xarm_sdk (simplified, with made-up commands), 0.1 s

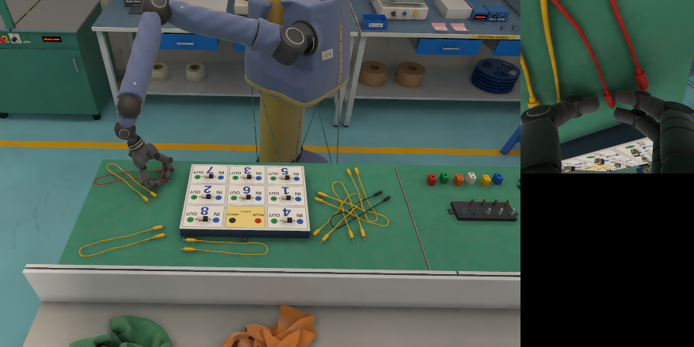R 51 -948 11, 36 23 -90, -26 96 14, 22, tips 0 -23 158, 15 21 160, -15 21 160. Base. Camera 1166 -1551 1194, -50 53 -68, 71 70 2
arm.set_servo_cartesian([51.5, -947.8, 10.9, 171.2, 23.8, -168.5])
arm.set_gripper_position(123)
arm.move_thumb(0.0, -23.1, 158.3)
arm.move_index(15.2, 21.4, 159.7)
arm.move_middle(-15.2, 21.3, 159.7)
base.move(0.0, 0.0, 0.0)

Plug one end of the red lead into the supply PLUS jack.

arm.set_servo_cartesian([52.7, -948.0, 8.8, 171.0, 23.7, -168.9])
arm.set_gripper_position(124)
arm.move_thumb(0.0, -23.0, 158.4)
arm.move_index(15.2, 22.1, 159.9)
arm.move_middle(-15.2, 22.1, 159.9)
base.move(-0.1, 0.1, 0.0)
